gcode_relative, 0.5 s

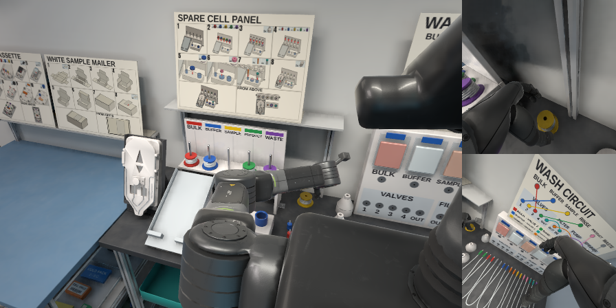R 449 -229 1345, 0 0 -100, 100 0 0, 96, tips 15 -12 123, 21 106 124, 4 106 125, -13 107 122, -28 104 102. L 663 151 890, 33 -13 -94, -58 -81 -9, 72, tips 15 -3 124, 24 -91 125, 6 -90 126, -10 -40 66, -21 -39 60. Base. Camera -209 125 1567, 80 28 -53, 32 -95 -2

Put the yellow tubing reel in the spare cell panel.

T2 G91 G1 X2.0 Y0.8 Z-30.8 A0.0 B0.0 C0.0 S52.2
T2 M100 (thumb) 0.1 -11.9 0.0
T2 M100 (index) 0.1 11.6 -0.9
T2 M100 (middle) 0.0 9.4 -0.8
